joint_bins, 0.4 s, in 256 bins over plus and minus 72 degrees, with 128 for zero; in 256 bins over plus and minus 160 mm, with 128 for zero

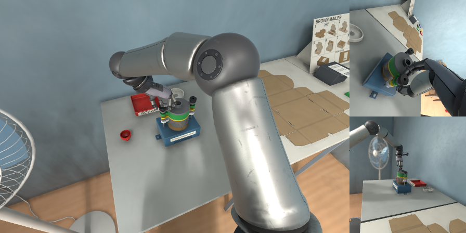R joints 133 7 30 77 -54 -92 141, 526 -150 173, 1 0 -100, -27 -96 -1, 33, tips 13 17 104, 20 62 105, 5 62 105, -8 34 55. Torso joints 629. Base. Head -22 48. Camera 124 -31 580, 62 -26 -74, -38 -92 0

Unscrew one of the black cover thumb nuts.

128 128 128 128 128 128 128 71 128 133 128 128 125 128 128 123 128 128 128 128 128 128 128 128 128 128
